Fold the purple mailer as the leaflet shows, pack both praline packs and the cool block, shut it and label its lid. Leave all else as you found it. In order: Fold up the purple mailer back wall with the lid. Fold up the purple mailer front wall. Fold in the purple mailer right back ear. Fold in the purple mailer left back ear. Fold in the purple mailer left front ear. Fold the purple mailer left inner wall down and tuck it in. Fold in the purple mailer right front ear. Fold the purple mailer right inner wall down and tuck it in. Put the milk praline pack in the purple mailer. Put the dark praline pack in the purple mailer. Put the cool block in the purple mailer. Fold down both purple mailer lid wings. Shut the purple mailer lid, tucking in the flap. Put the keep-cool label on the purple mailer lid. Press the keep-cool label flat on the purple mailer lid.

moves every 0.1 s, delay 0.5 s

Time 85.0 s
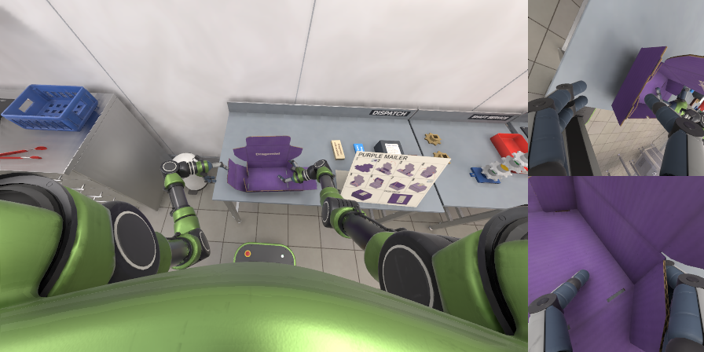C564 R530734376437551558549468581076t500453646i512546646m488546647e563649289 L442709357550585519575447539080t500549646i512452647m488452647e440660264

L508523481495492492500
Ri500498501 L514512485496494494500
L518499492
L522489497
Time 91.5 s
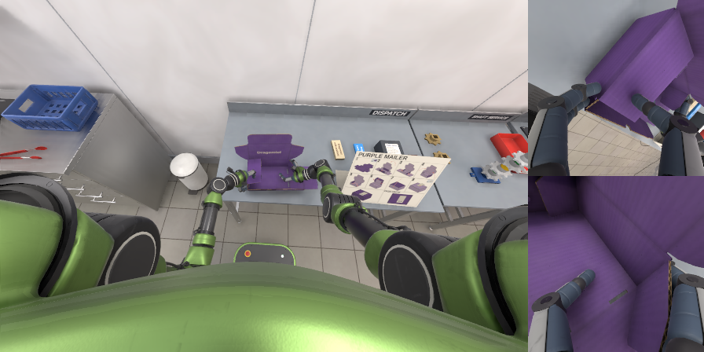C564 R531734377437551559550469581068t500462645i512546646m488546647e564648292 L482718351534589530567455559050t500530643i512471646m488455647e444659239

R499508498t500493500i500499500e503480526 L496503494502493491500t500509501i500496500m500496500
Rt500492500m500501500e503481524 L496503494501493488500t500512500i500493500m500493500
Rt500491500e502487516 L497503495501493488500t500509499i500495500m500495500
Rt500490500e500496506 L499504498501493489500t500507499i500495500
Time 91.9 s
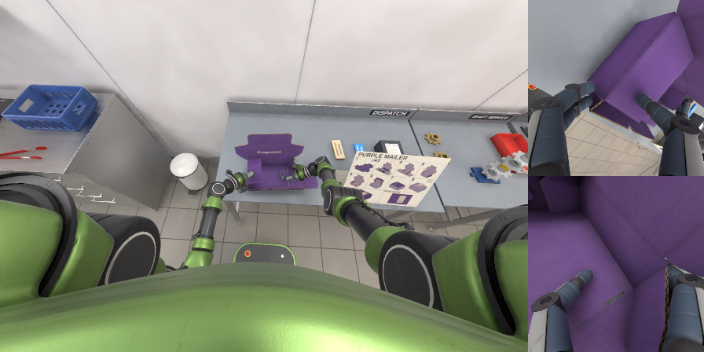C564 R531734379434551555544466583071t500458646i512546647m488545647e564644297 L481719349533587536564451559063t500540645i512461647m488459647e444659236

R500508497e499502500 L502503499502492490500t500504499m500497500
R499508497501500498500t500489500e499503499 L504504500503491491500
Rt500488499 L503503500503491492500t500499500
Rm500501499 L502503500
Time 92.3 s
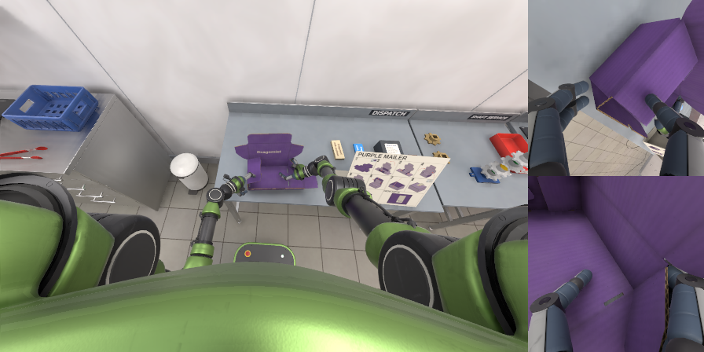C563 R531734380434551555543467584072t500457645i512546647m488546647e565639304 L480720348539582541554444562082t500553646i512453647m488453647e444658233

Rt500487499 Lt500497501
Rt500487500 Lt500496501
R499508496t500486500 L500500500500499500500t500496501
Lt500495501
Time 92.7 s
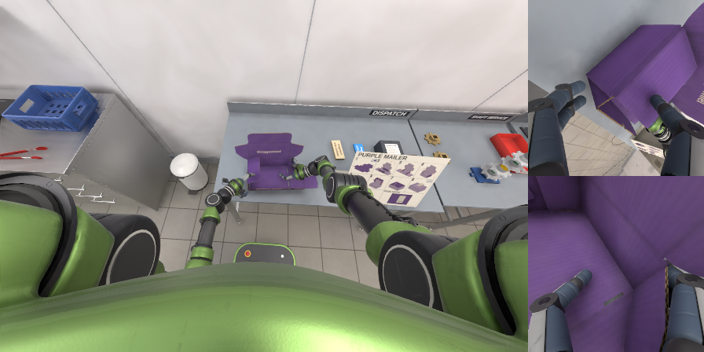C564 R531734380433551554543467584072t500457645i512546647m488546647e566638306 L480721348545577546542436565091t500558645i512450647m488450647e445657231

Rt500486500m500499501
Rt500485500 Lt500495500
hold
Rt500485499 Lt500497500i500498500m500499500
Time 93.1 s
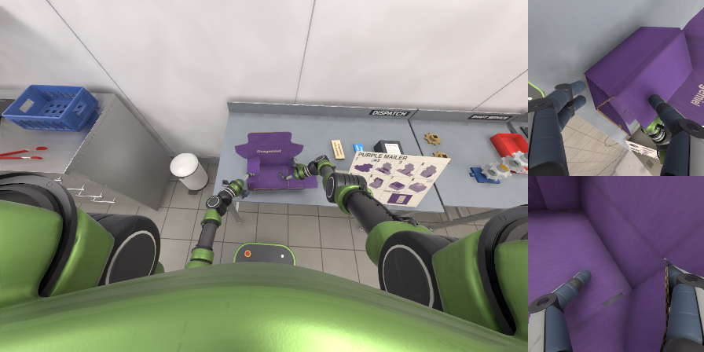C564 R531734380433551554543467584074t500456645i512546647m488547646e566638306 L481721348545574549537434565089t500556645i512450647m488450647e444657230

Rt500485499m500499500 L501499502501498500500
L501497504502495500500
Rt500484499 L501497506502495500500m500499500
L500498507
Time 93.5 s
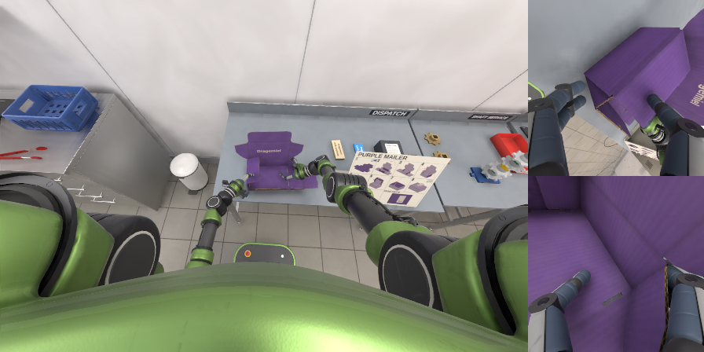C564 R531734380433551554543467584074t500455645i512546647m488547647e566638306 L481721348545574550537434566086t500553646i512450647m488450647e444657229

L500499508501498500500
Rt500483499 L500500508t500501500
L500500508501500500500
Rt500483498 L500501509
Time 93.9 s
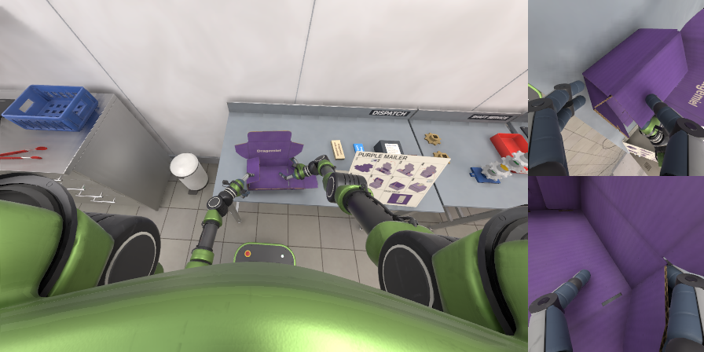C564 R531734380433551554543467584074t500455646i512546647m488546647e566638306 L481720348543574552535433566085t500551646i512448647m488449647e443657229

Rt500483498 L500501507t500501500
L500501504501500501500t500501500m500501500
Rt500483498 Lt500501500
Rt500482498 Lt500501500
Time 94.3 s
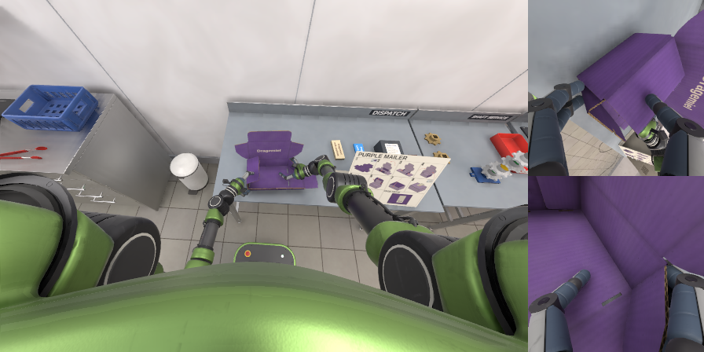C564 R531734380433551554543467584075t500454646i512546647m488546647e566638306 L481720351542573554533432566086t500551646i512448647m488448647e443657230

L500500501500500500500t500501500
Lt500501500m500501500
Lt500501500m500502500
hold
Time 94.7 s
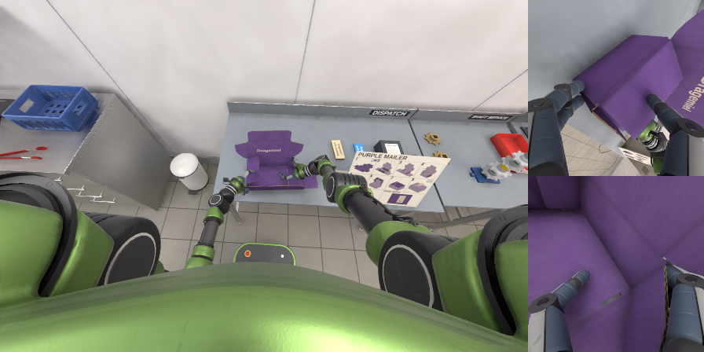C564 R531734381433551554543467584075t500454645i512546647m488546647e566637306 L481720353542573554533432565087t500552646i512448647m488447646e443658232

hold
Rt500482498e497512488
Re495521480
Re494528474 Lm500502501e500506497
Re494531472 Le500509496
